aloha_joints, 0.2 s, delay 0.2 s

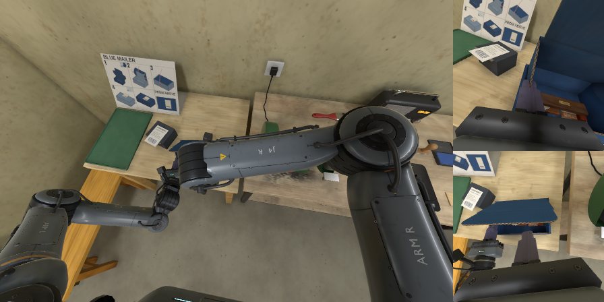R joints 98 -5 -103 105 -77 -27 4, 424 113 276, 50 15 -86, 28 -96 0, 0. L joints 38 50 -111 109 82 -49 -135, 456 280 124, 91 18 -38, 22 -97 6, 2. Torso joints 762. Base. Camera 220 10 833, 41 7 -91, 16 -99 0
[0.655, 0.865, -1.929, 1.901, 1.436, -0.864, -2.353, 0.02, 1.703, -0.086, -1.791, 1.832, -1.344, -0.474, 0.063, 0.00, 0.762, 0.000, 0.000, 0.000]

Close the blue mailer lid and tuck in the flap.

[0.653, 0.861, -1.927, 1.901, 1.451, -0.862, -2.367, 0.00, 1.747, -0.201, -1.776, 1.515, -1.250, -0.241, -0.212, 0.00, 0.760, 0.000, 0.000, 0.000]
